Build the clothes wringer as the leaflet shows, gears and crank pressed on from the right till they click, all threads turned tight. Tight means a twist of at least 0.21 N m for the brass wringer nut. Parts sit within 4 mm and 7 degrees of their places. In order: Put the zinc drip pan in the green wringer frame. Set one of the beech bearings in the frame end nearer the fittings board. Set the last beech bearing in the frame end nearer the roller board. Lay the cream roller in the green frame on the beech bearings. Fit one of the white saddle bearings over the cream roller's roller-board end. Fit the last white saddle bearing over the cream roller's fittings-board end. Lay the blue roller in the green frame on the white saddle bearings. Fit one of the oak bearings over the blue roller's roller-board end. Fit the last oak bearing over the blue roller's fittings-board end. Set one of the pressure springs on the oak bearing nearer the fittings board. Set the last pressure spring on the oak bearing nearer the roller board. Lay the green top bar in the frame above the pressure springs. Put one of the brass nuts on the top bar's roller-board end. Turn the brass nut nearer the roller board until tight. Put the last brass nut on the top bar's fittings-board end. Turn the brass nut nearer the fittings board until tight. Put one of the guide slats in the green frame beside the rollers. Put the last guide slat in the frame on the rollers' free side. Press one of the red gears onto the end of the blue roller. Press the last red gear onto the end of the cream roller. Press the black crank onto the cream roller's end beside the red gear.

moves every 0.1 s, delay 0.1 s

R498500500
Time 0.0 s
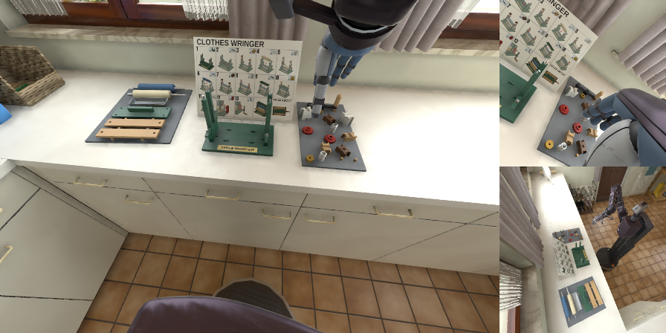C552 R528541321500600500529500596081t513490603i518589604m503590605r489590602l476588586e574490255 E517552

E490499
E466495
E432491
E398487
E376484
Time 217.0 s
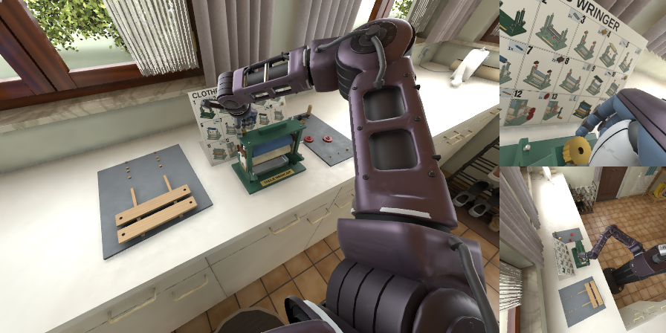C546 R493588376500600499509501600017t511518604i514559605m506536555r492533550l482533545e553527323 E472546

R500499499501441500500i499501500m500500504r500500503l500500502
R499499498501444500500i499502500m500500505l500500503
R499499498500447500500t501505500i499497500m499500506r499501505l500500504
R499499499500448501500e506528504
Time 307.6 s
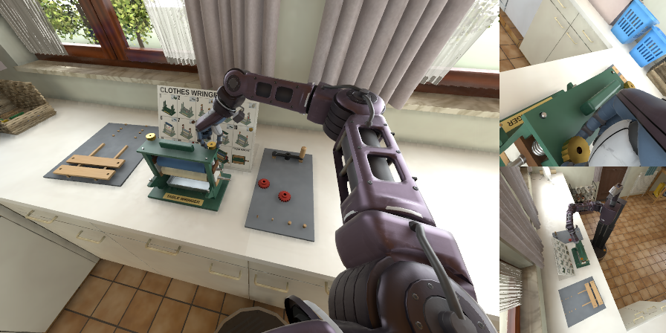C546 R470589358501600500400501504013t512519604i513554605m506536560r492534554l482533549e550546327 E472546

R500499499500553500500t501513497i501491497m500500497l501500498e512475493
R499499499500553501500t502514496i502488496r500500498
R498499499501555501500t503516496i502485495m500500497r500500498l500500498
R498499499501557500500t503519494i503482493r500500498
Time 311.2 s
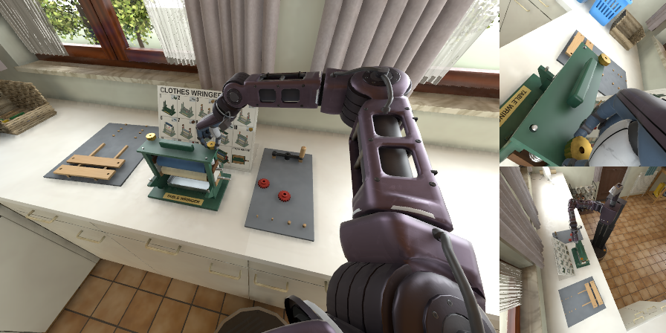C546 R470589358500600500407500537010t512523604i516554605m506536557r492534551l483534547e553536326 E472546

R499499500500518500500t504526490i500478490r500500498
R499499501501518500500t505528488i502475489m500500498r500500498l500500498e497487497
R499499500501517500500m500501498r500500498
R499499500500517499500t506530487i498476488l500501498
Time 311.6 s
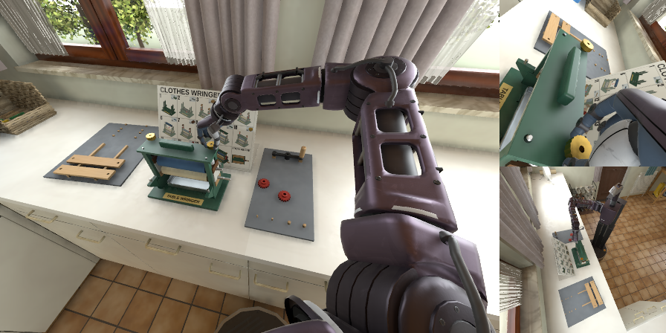C546 R469588358500600500418500558008t514524604i515553604m506537554r492534549l482534544e551531325 E472546

R500499502500517499500t504528488r499501499
R501499502500517500500
R501499501500517500500t499526489
R501499500500518500500
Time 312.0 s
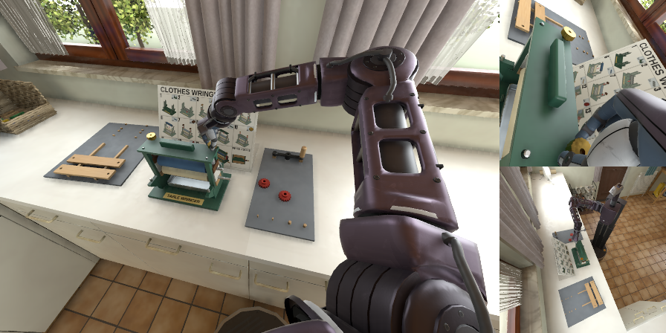C546 R470588359500600500433500574007t519526604i513553604m506537553r491534548l482535543e549529325 E472546

R501499500501518499500t496526489r500501499
R502499500501517499500
R502499500500517500500e490493500
R502499500500518500500
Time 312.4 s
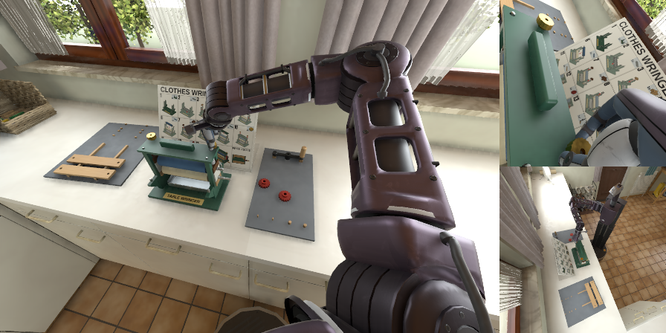C546 R470588359500600500450500586007t518526604i513553604m506537553r491535547l482535543e547528325 E472546

R502499500500518500500
R502499500500518499500
R503499500500517499500
R503499500500517499500t496526489i504474488r500501500
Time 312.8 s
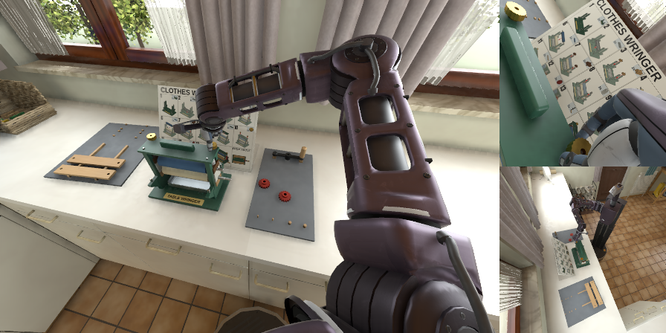C546 R470589359500600500473500596007t518526604i513553604m506537553r491535547l482535543e541526325 E472546

R503499499500518500500
R503499499500518500500
R503499500500518499500e484494498
R503500500500518499500e481489496
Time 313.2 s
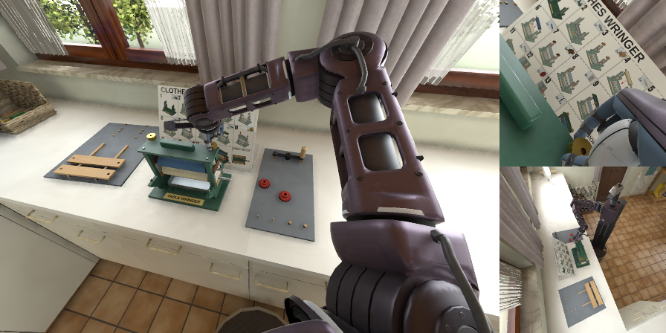C546 R470589359499600500493500600008t515525604i515553605m506537553r492536547l482535543e538526325 E472546

R503499499500518499500e480486494
R504499499500517499500e480485493
R504500500500517499500e480487493
R505499500500518499500t502527488e481491494
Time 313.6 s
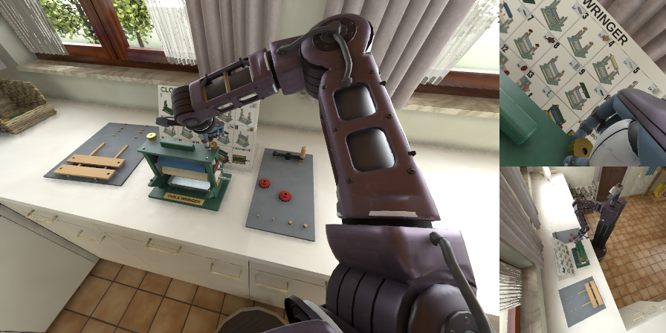C546 R470588359500600500519500598008t512525604i516553605m506537553r492536547l482535543e528520322 E472546

R505499499500518499500e481493494
R505500499500516499500e483493494
R505499498500510499500t503527488e489494496
hold
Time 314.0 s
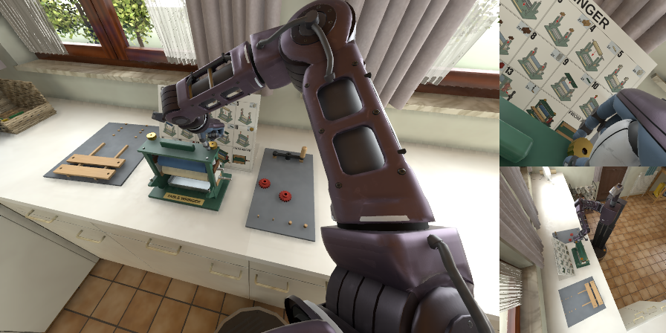C546 R470588359500600500538500593008t513525604i516553605m506537553r492536547l482535543e522517320 E472546

R502499498500499500500
hold
hold
Rt503527488
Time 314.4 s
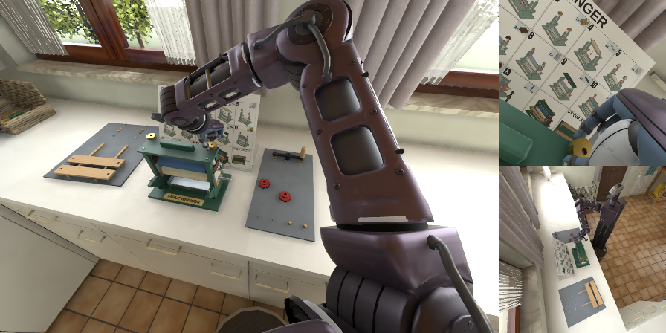C546 R469589359500600500537500593007t513525604i516553605m506537553r492536547l482535543e522517320 E472546

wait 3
R501499498500500500500
Rt504527488
hold
R501499498
R500499498500500500500
hold
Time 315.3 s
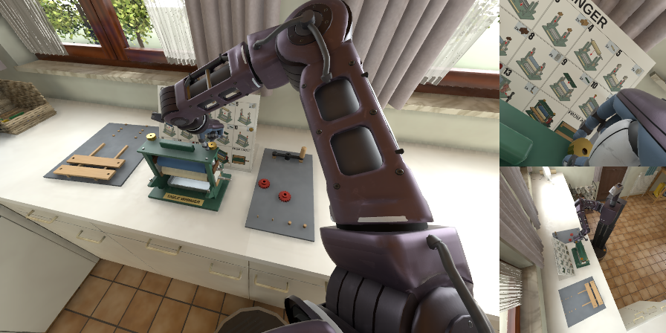C546 R469589359499600501536500593007t514526604i515553605m506537553r492536547l482535543e521517320 E472546

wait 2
Rt505526489
Rt502514496i500487495
Rt499500500i500500501
Rt499498500i500502500
Rt500496500i501504500
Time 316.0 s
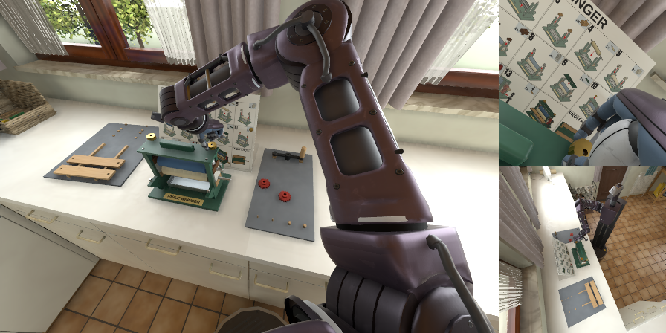C546 R469589359499600501536500593009t514524604i515554605m506537553r492536547l482535543e521517320 E472546

Rt499488500i500510500m500500502r500500501l500500501
Rt499486500i499515500m500500505r500499504l501498502
Rt499491500i498510500r500499503l500498504
Ri498503500m500500505r500498505l500499503
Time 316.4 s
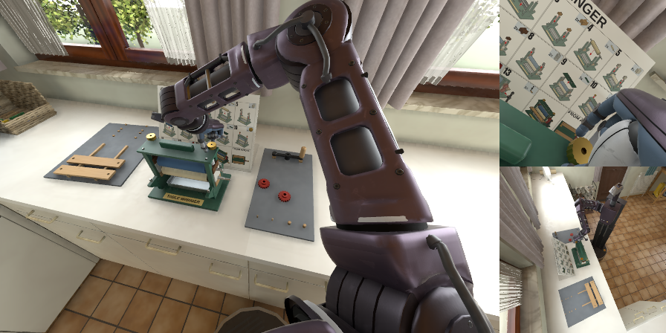C546 R469589359499600500537500593027t513512604i515567605m506537557r492535550l482534544e521517320 E472546

Rm500500504r500500503l500500502
Ri499499500m500499504r500500503l500500501
Rr500500502l500500501
R501499499r500499502l500500501
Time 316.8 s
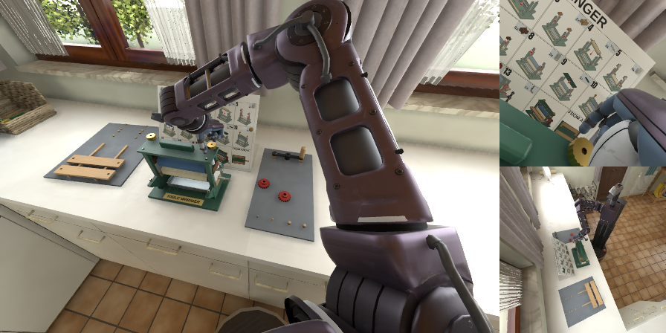C546 R469589359499600500537500593029t512511604i513567605m506536562r492535554l482533547e521517320 E472546

R501498499500501499500l500500501
Rl501500501
R500499498l501500501
Rl500500501
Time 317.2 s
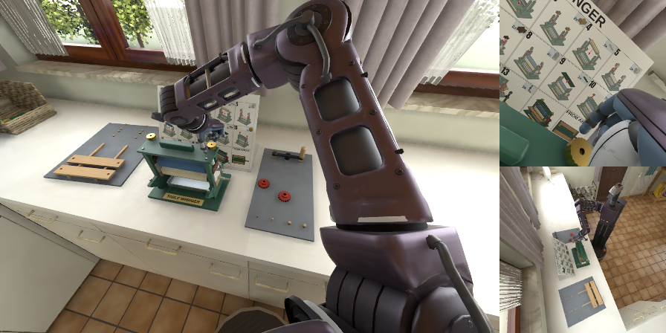C546 R469588359500600500537500593028t512511604i513567605m506536562r492534555l482533549e521517320 E472546

Rl500500501
Rl500500501
R501499498
R501500498
R501500498
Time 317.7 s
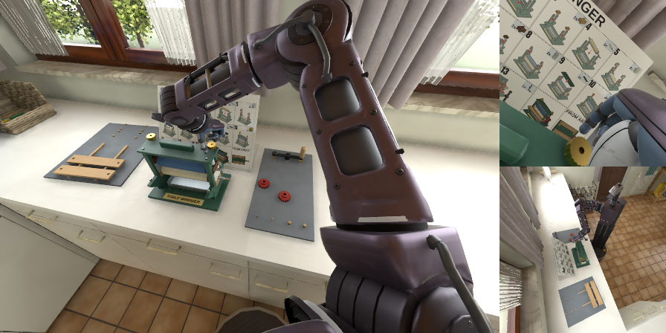C546 R470588359500600500537500593028t512511604i513567605m506536562r492534555l482533550e521517320 E472546

hold
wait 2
Rt500505500i500495500
hold
Rt500505500
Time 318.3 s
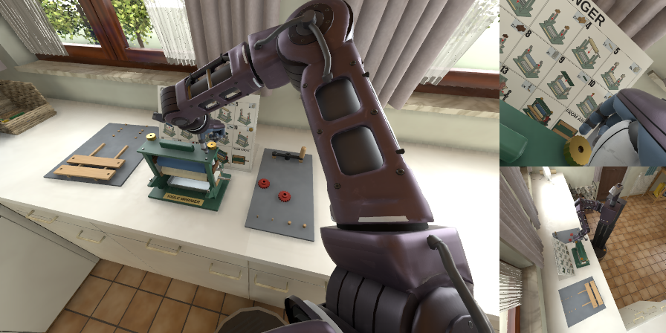C546 R470589359500600500537500593025t513513604i513565605m506536562r492534555l482533550e521517320 E472546

Rt500505500i500495500
Rt500501500i500499500
Rt501506499i501493499m500500499
R500499498499488500500t500499500i500502500m499500500
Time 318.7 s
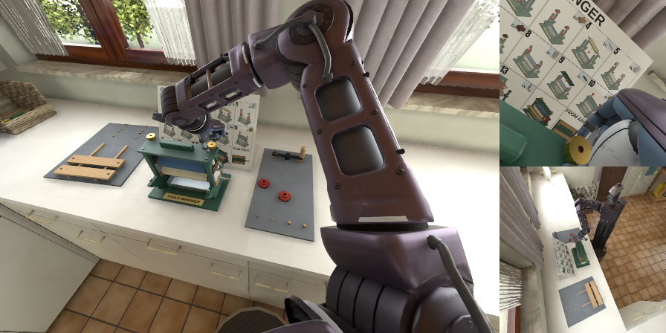C546 R470589359500600500537500593018t513518604i513560605m506536562r492534555l482533550e521517320 E472546

R499499498499466500500
R500499497500448501500e552514510
R500499497500440501500e560525511
R501499498501441501500
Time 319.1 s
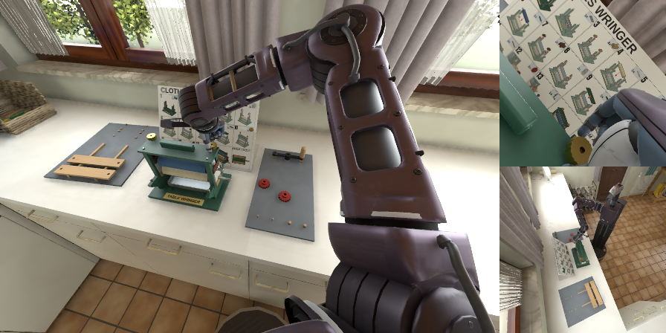C546 R470589359500600499491501600020t513517604i513562605m505536562r492534555l482533550e532519322 E472546

R500500499501442500500
R499500497501445500500
R498499498500448501500
R499499499500452501500e516533506
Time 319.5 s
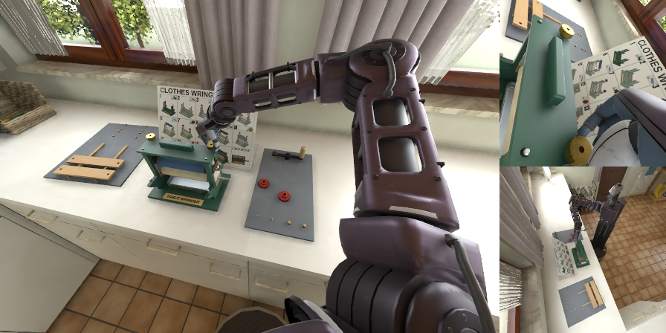C546 R470589358501600499420501559020t513517604i513562605m505536562r492534555l482533550e550529324 E472546

R500499500500465501500
hold
R499499498
hold
